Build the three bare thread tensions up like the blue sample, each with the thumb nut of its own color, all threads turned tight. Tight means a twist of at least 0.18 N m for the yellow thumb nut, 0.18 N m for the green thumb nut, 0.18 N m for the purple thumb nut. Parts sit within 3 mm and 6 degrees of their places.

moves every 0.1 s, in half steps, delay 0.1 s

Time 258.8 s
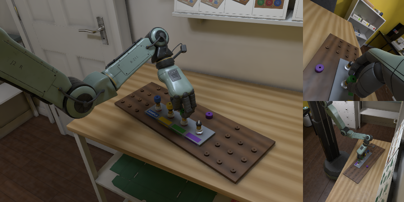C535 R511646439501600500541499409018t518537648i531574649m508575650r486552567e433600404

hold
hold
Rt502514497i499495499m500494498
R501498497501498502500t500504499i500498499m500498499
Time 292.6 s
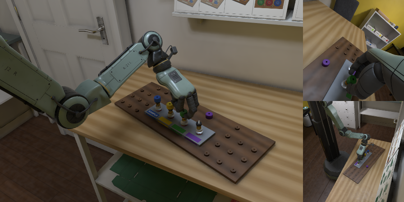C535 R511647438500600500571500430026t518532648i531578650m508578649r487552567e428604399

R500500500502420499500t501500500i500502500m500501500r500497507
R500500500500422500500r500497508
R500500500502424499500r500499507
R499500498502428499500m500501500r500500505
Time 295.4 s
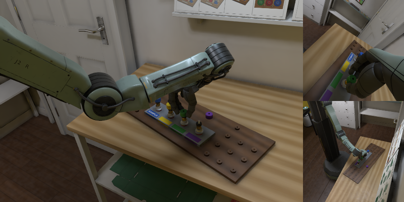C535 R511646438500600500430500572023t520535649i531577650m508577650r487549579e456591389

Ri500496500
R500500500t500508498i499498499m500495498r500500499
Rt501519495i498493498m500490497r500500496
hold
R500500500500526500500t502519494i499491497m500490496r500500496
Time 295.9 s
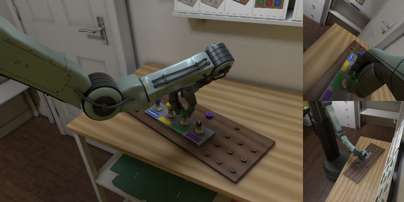C535 R511647438499600500430500572019t520536648i531575650m508575649r487549577e456591389

R500500500499560498500t502519494r500500497
R500500500499580498500t502520494i498491497r500500497
R500500500502586499500t502522492i498490496m499488495r500501497
R500500500502586499500t502526491i498488496m499487495r500501497
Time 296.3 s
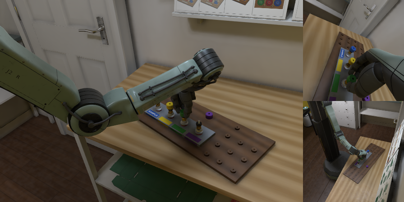C535 R511647438500600499469501595019t520537648i531575649m508575649r487549573e447599384

R500500500500584500500t503528490i498487496m499486494r500501497
R500500500500580500500t502527490r500501497
R500500500502576499500
R501500502501572497500r500501498
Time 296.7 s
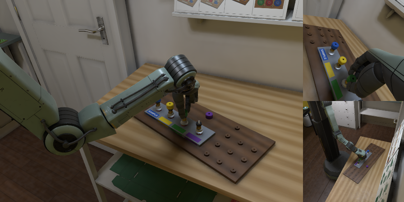C535 R511647438499600500538500593017t520538648i532574649m507575649r487551568e426610378

R501500502499568498500
R501500502500568500500
R503500501500566500500
R503500501500564500500
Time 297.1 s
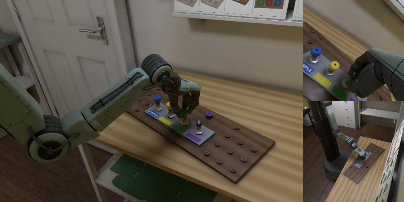C535 R510647438500600500575500567017t519537648i532573649m507575649r487551567e418612377

R502500499500564500500
R502500499498564501500
R502500499497564499500
R502500499497564499500
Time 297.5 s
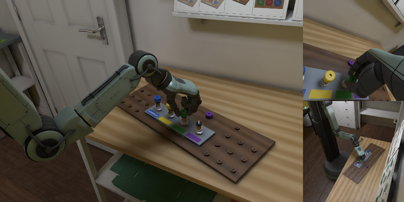C535 R510647438500600501598500518017t517537648i532573649m507575649r487551567e414613380

R502500499498566501500t506527490i497489496
R502500496498572501500
R502500496498576501500
R501500497498576501500
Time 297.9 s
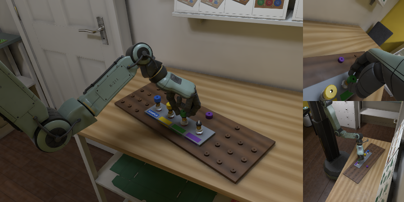C535 R511647439501600501594500466017t516537648i531573649m508575649r487551567e418610388

R501500497499570503500t509528490
R499500496499560503500
R499500496498548504500
R499500496498534504500t512528490m500485494
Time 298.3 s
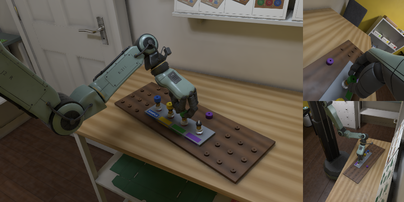C535 R511647439501600501573500432017t514538648i531572649m508575649r487551567e424606395

R497500495498518501500
R497500495
R497500495499502503500t514528490m498484493
hold
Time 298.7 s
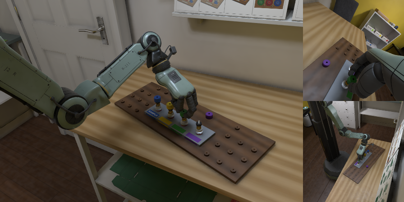C535 R511647439501600500565499424017t514537648i531572649m509575650r487551567e427604399

Rt510519495i498494498m499489496
Rt502505499i500498499m501498499
Rt499500500i500501500m501501500
R498500497t500500499
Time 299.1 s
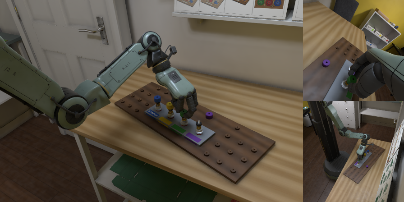C535 R511647438501600500565500424019t514536648i531573649m509576650r487551567e427604399

Rt500500499m500501500
Ri500501500m500501500
Rt500498500i500504500m500504500
Rt503493500i500509500m500507500r500498504
Rt505493501i499510500r500497507
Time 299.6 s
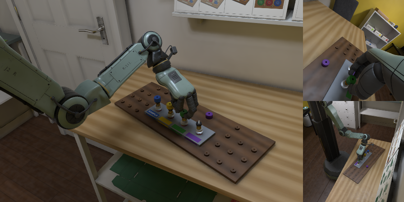C535 R511647438500600500565500424023t514534648i531575649m509578650r487551567e427604399

Rt504496501i500505501r500497508
Rt503500501i500501501r500499507
Rm499500500r500500505
hold
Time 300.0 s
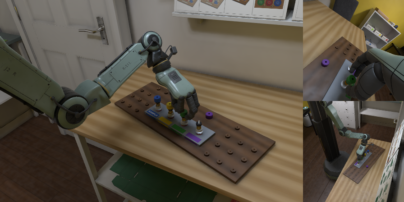C535 R511647438500600500565500424036t519528649i531584650m509584650r487548577e427604399

hold
R503490501500498500500r500500501
R507480503500494500500
R516470506500482500500
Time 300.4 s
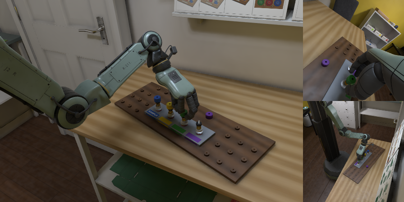C535 R511646438500600500565500424036t519529649i531583650m508584650r487548579e428604399

R528468513500468500500
R544478519500452500500
R556496523500440500500
R561518524502432499500
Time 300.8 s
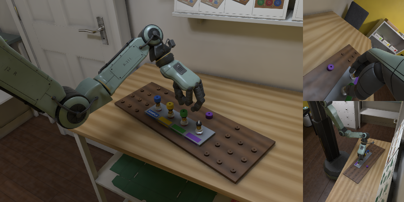C535 R517640441500600500581500441036t519529649i531583650m508584650r487548580e429604398

R563538526502430499500
R557554525502436499500
R549560523503444498500
R534550516503460498500
